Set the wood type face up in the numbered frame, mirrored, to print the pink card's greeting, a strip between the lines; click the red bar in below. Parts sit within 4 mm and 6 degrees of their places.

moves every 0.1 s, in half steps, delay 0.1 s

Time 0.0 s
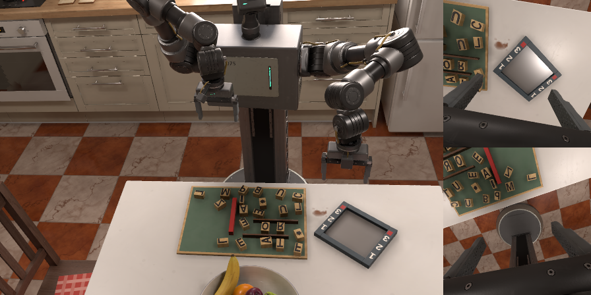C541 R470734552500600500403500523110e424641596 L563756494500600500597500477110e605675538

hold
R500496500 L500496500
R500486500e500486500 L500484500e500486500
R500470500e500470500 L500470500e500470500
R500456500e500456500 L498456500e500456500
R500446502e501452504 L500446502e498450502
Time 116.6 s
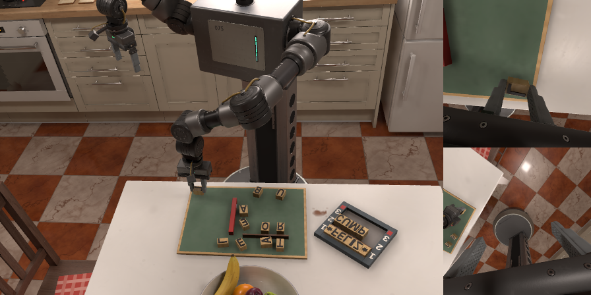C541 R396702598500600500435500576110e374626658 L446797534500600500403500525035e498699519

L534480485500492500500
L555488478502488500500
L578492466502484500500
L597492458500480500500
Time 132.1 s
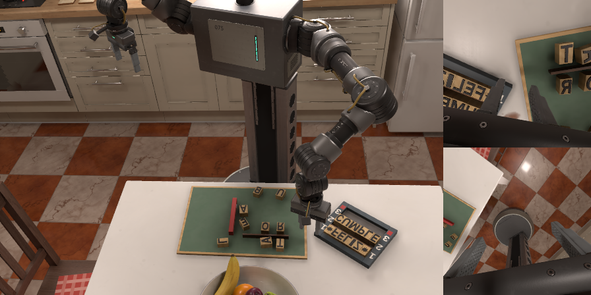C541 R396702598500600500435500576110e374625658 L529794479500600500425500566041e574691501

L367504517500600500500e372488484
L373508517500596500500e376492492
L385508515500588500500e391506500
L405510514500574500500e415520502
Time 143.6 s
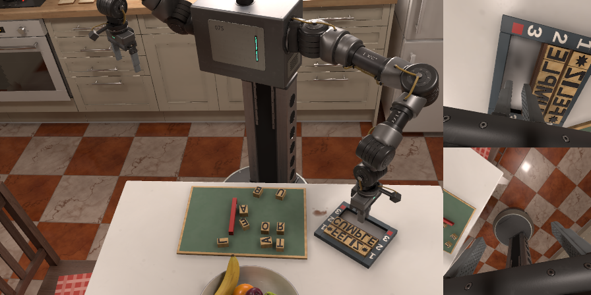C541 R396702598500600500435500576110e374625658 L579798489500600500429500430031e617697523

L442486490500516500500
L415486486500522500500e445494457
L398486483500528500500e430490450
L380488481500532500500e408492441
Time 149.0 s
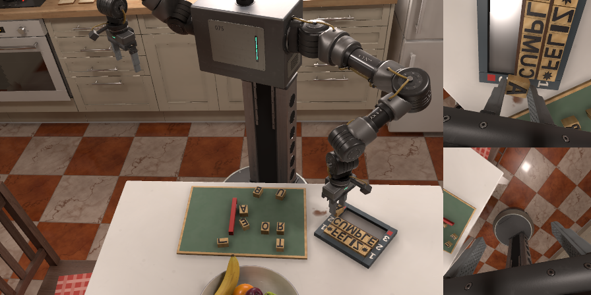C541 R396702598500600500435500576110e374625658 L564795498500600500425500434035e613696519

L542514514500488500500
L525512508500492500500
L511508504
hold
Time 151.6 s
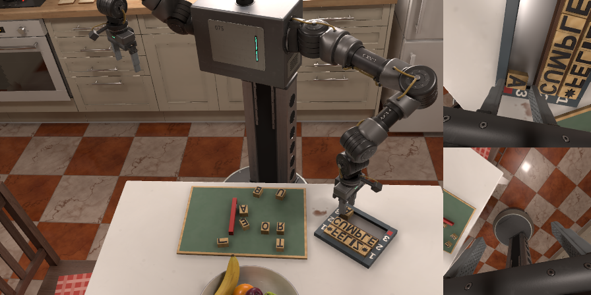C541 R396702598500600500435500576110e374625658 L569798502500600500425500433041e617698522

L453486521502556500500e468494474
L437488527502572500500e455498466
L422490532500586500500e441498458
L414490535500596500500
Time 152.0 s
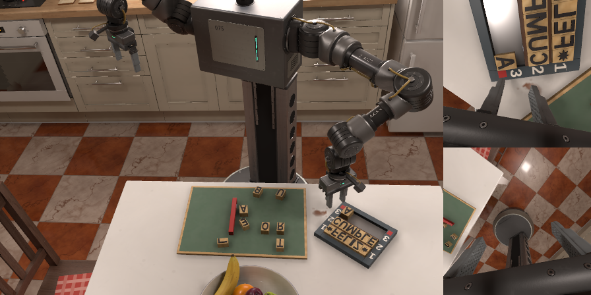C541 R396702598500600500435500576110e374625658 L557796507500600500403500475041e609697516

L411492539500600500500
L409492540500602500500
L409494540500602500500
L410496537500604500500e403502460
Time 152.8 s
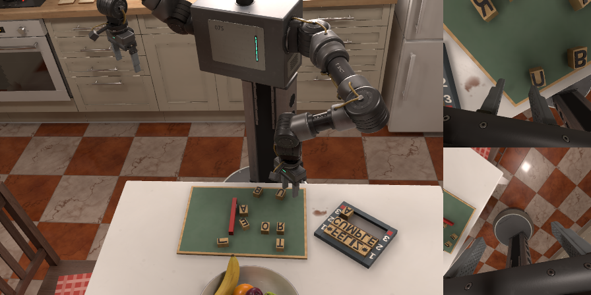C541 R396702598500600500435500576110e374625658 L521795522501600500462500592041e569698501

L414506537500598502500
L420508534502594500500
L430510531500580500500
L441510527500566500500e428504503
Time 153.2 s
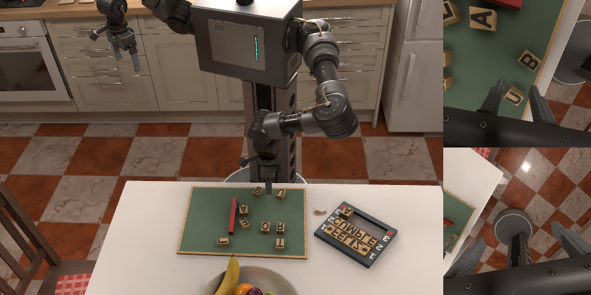C541 R396702598500600500435500576110e374625658 L504796529501600500525500597041e549700500

L460510518500546502500e450502505
L475510510500530500500e470504502
L489508506500516500500
hold
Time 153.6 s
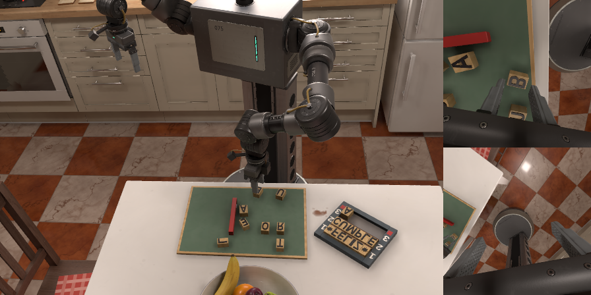C541 R396702598500600500435500576110e374626658 L498798532501600500548500588041e542701501

L498500500
hold
hold
L500514500
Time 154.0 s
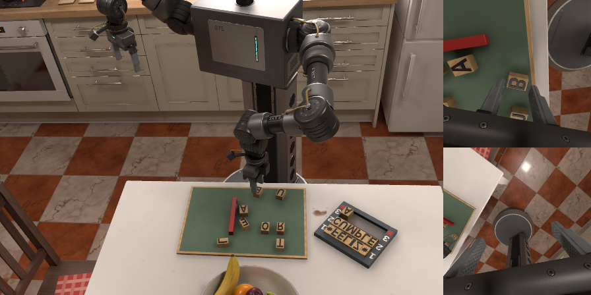C541 R396702598500600500435500576110e374626658 L498798532500600500548500587041e541701501

L500526500
L502528502
L502520500
L500512500
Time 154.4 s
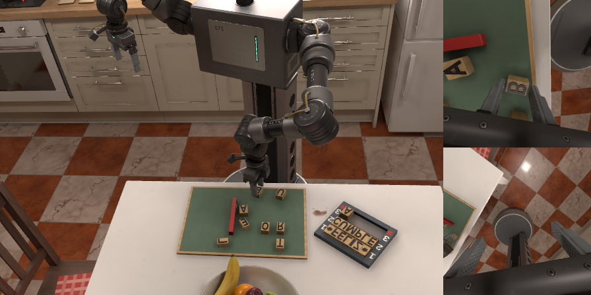C541 R396702598500600500435500576110e374626658 L498803532501600500548500588041e541705501

hold
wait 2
L500500500500500500490
hold
hold
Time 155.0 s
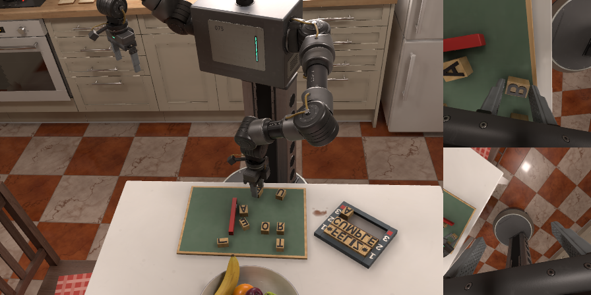C541 R396702598500600500435500576110e374626658 L498804532500600500548500588035e541706501

hold
L500494500
L500484500500500500494
L500474500
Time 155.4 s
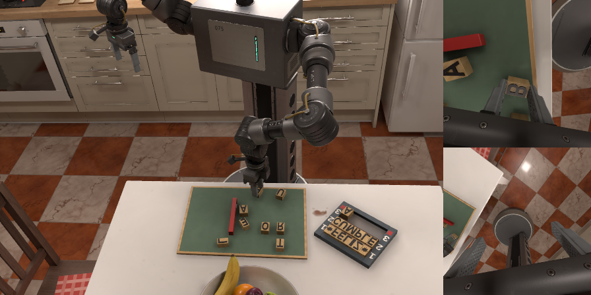C541 R396702598500600500435500576110e374626658 L498802532500600500548500588035e541705501

L500466500
L504464497500496500500
L508466497500492500500
L519474491500480500500
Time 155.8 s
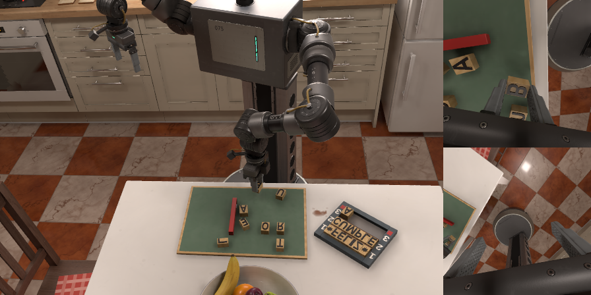C541 R396702598500600500435500576110e374626658 L499796532500600500546500589035e543700500

L534482485500464500500
L553488476500444500500
L570490468500428500500e586484495
L581492462500414500500
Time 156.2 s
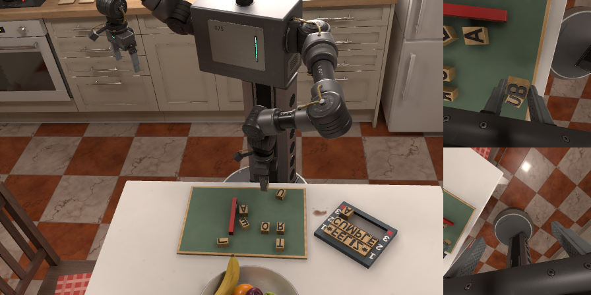C541 R396702598500600500435500576110e374626658 L508793527500600500512500599035e555697499

L589494459500406500500
L595496456500402500500
L598496453500398500500
L599498455500396500500e614490532
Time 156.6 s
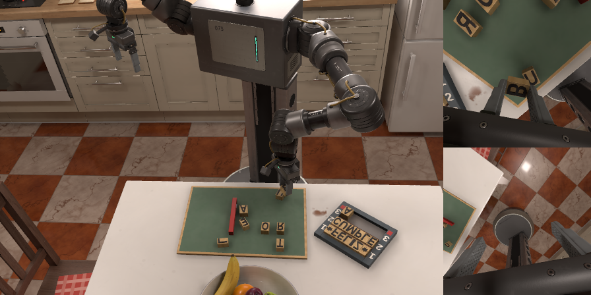C541 R396702598500600500435500576110e374626658 L527792518500600500447500585035e579696502

L597500456500398498500
L597504456500398498500
L595506456500398500500
L597506456500398500500
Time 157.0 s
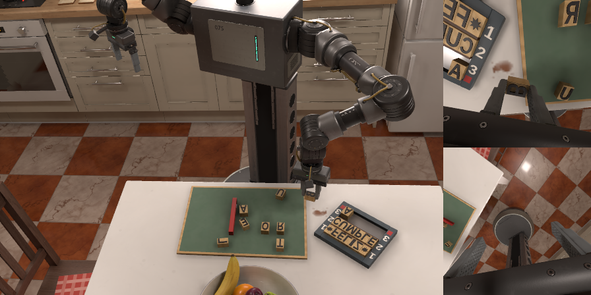C541 R396702598500600500435500576110e374625658 L546792509500600500404500529035e600695511

L597508456500398500500
L595510456498402498500
L589512459498406498500
L576512465500420498500e539498531
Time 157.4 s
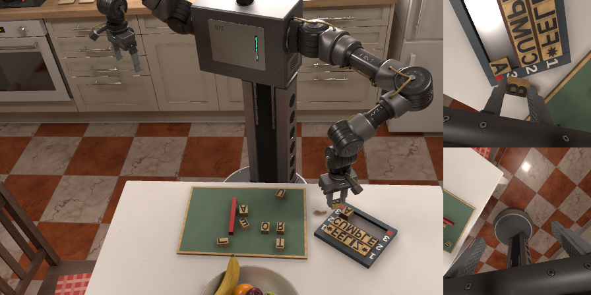C541 R396702598500600500435500576110e374625658 L565794501500600500408500461035e614696520

L561512473500436500500e528494522
L543510479500454500500e519500517
L529510488500470500500e512504510
L513508494500484498500
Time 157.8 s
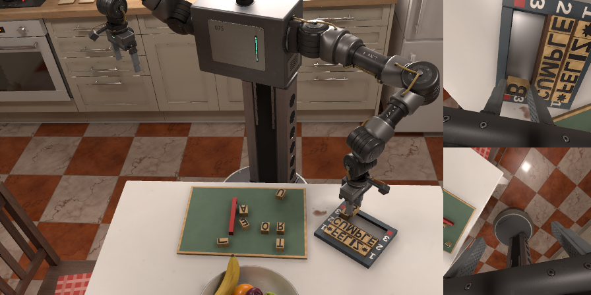C541 R396702598500600500435500576110e374625658 L575796496500600501428500431035e619696524

hold
hold
L500500500
hold
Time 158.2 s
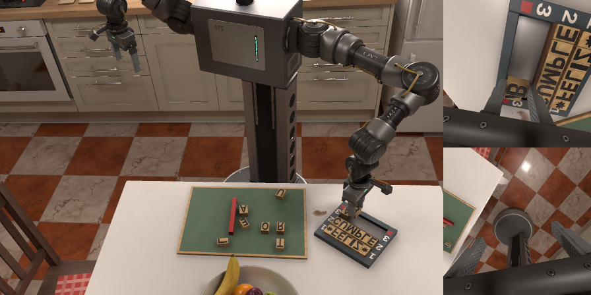C541 R396702598500600500435500576110e374625658 L575797496501600500429501429035e618696524

L500502500
L500512500
L500522500
L500528500
L500526500
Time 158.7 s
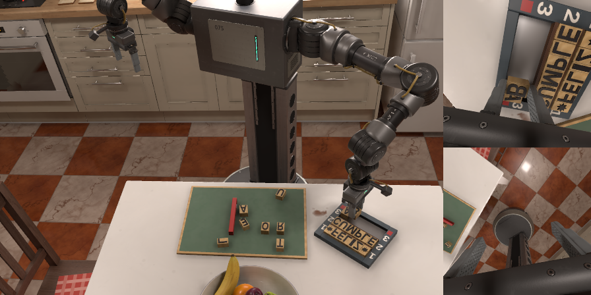C541 R396702598500600500435500576110e374625658 L575800496501600500429501429035e617698523

L500520502498500502500
L499516504
L499510504
L499506504
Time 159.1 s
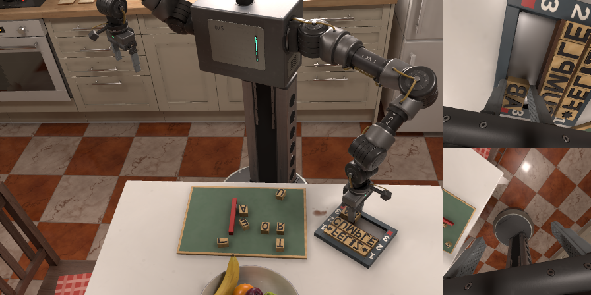C541 R396702598500600500435500576110e374625658 L575804496500600500429500429035e617699523

hold
hold
L500500500500500500500
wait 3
L500500500500500500510
L500500500500500500506
hold
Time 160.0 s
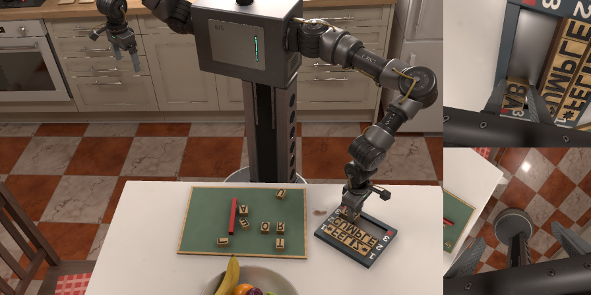C541 R396702598500600500435500576110e374625658 L575804496500600500429500429035e617699523

hold
hold
L500490500
L500478502
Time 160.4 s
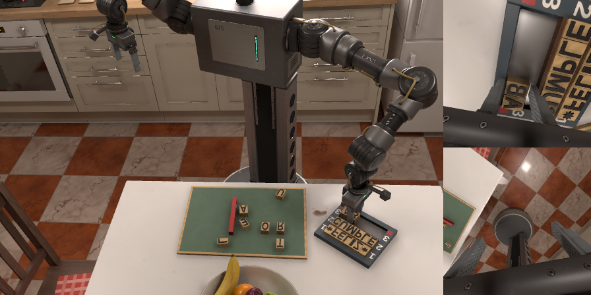C541 R396702598500600500435500576110e374625658 L575804496500600500429500429041e617699523

L495468505502498500500
L487466508
L472470514500496500500
L453478525500494500500
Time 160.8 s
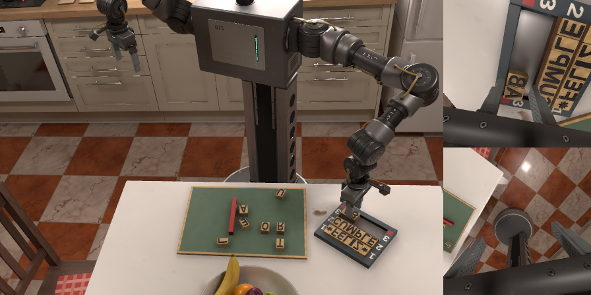C541 R396702598500600500435500576110e374625658 L573798498500600500431500428041e618697523

L431484536500490500500
L414486545500488500500
L399490553500486500500e432500449
L389492557500484500500
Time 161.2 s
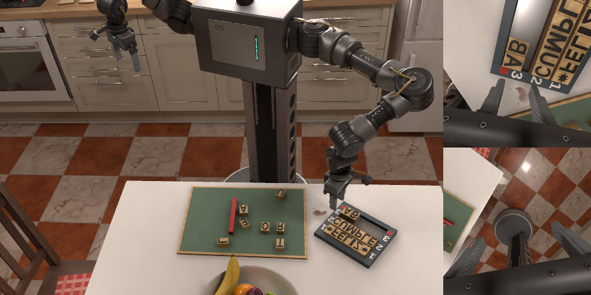C541 R396702598500600500435500576110e374625658 L556795506500600500437500423041e609697516

L386496561502484500500
L388500561502484500500
L393504558500484500500
L399508555500484500500e377518459
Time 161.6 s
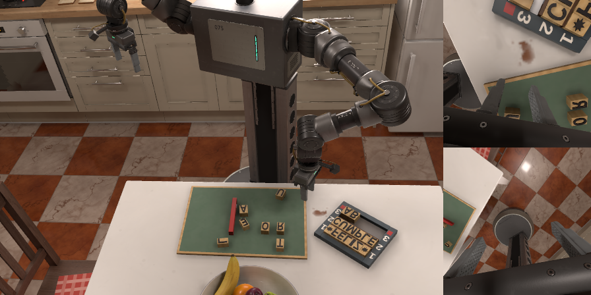C541 R396702598500600500435500576110e374625658 L534795518500600500446500416041e587700505

L414512547500488500500e388514470
L431512536502490500500
L453512525
L472512514500496502500
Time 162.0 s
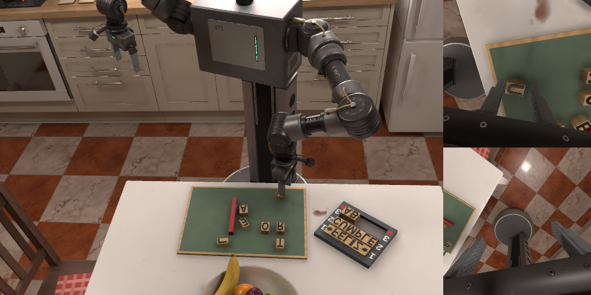C541 R396702598500600500435500576110e374625658 L519797526501600500452501412041e568703501

L489510508
hold
hold
hold
L500514500
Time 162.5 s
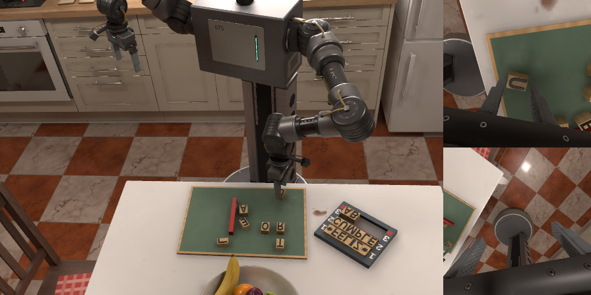C541 R396702598500600500435500576110e374625658 L518798527500600500452500412041e566704501

L500526498
L502528500
L500520500
L500512500
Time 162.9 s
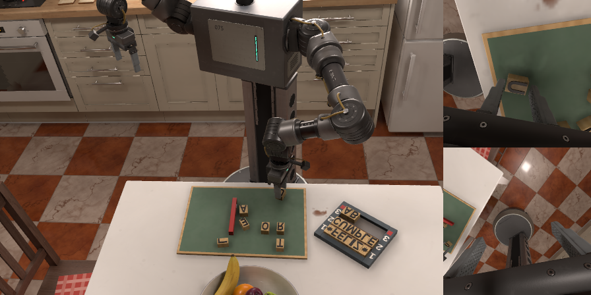C541 R396702598500600500435500576110e374625658 L518803527500600500452500412041e566708501

hold
hold
hold
L500498500500500500490
hold
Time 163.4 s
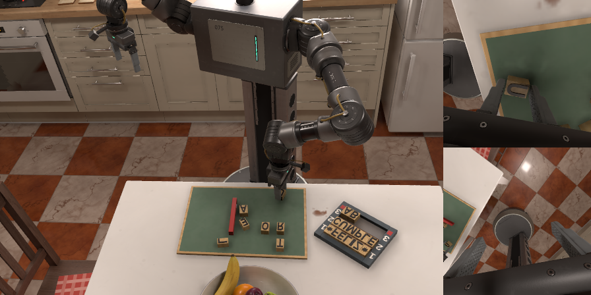C541 R396702598500600500435500576110e374625658 L518804527500600500452500412041e566708502

L500500500
hold
L500496500
L500486500500500500494
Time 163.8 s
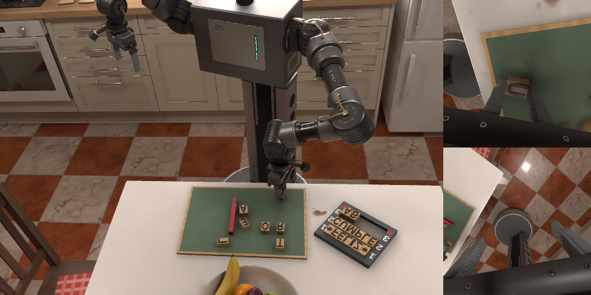C541 R396702598500600500435500576110e374625658 L518803527500600500452500412035e566708502

L500474500
L500466502
L504464499
L509466495e508464497
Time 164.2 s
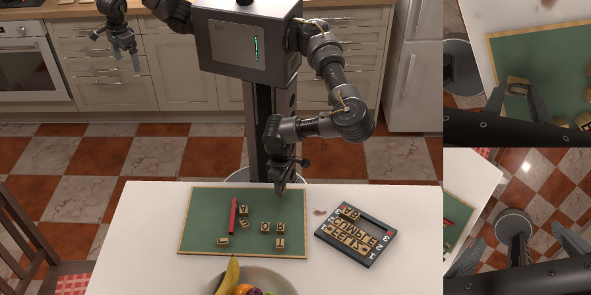C541 R396702598500600500435500576110e374625658 L518797527500600500452500412035e567704501

L520470487500502500500e518458499
L535478479500504500500e539458502
L556486470502508500500
L573490459502510500500
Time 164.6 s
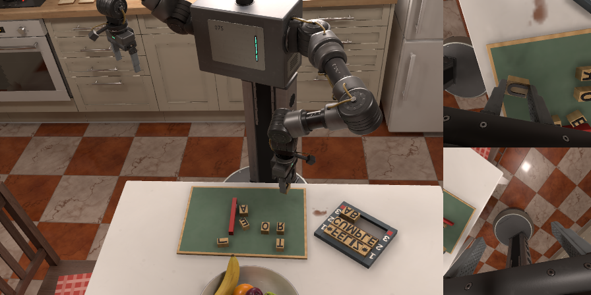C541 R396702598500600500435500576110e374625658 L525793523500600500450500414035e575697502

L588494451500512500500
L597496443498512500500
L602498441498512500500
L602500441500512498500
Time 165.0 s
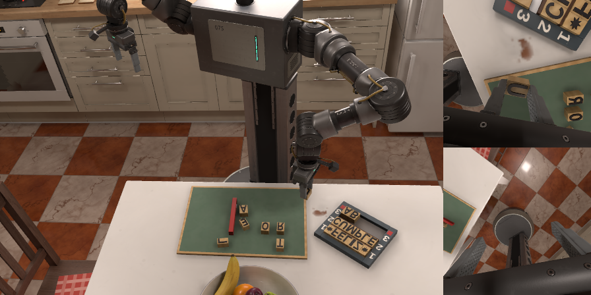C541 R396702598500600500435500576110e374625658 L543792512500600500443500418035e597695509

L604502440500514498500
L602506441500514498500
L601510443498514500500
L593514448500514500500
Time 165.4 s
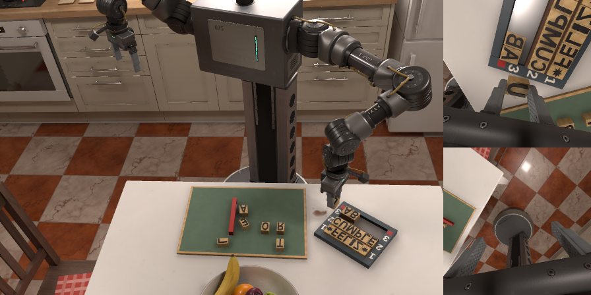C541 R396702598500600500435500576110e374625658 L564793500500600500435500424035e613695520

L582514454500512500500
L565514462498508498500
L547514473498506498500
L530512483
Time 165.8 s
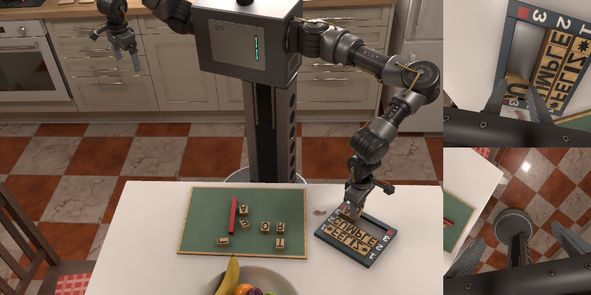C541 R396702598500600500435500576110e374625658 L578796492500600500430500428035e619696524

L515510490500502500500
hold
hold
hold
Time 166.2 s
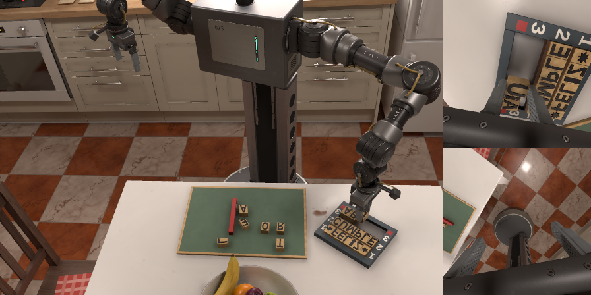C541 R396702598500600500435500576110e374625658 L580797491500600500430500429035e619696524

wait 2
L500510502
L500522502e493500493
L500528502
L498526500
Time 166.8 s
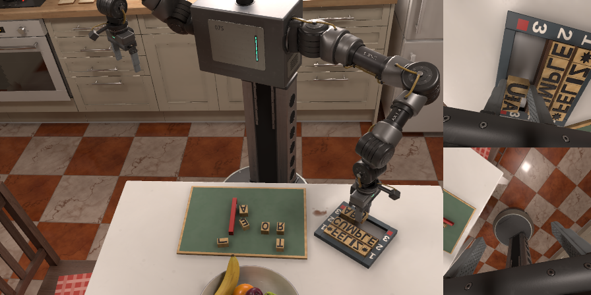C541 R396702598500600500435500576110e374625658 L580800491500600500430500429035e618696523

L501522504
L499516504
L499510504
L499506504
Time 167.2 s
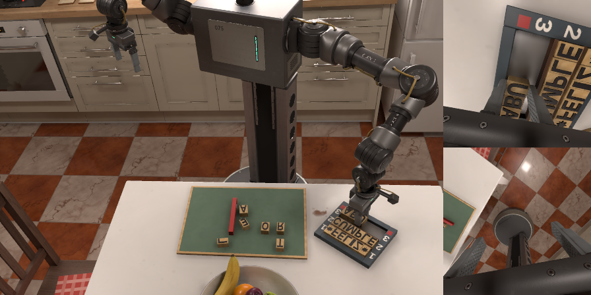C541 R396702598500600500435500576110e374625658 L579804492500600500430500429035e617698523

hold
hold
hold
L500500500500500500500
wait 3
L500500500500500500510
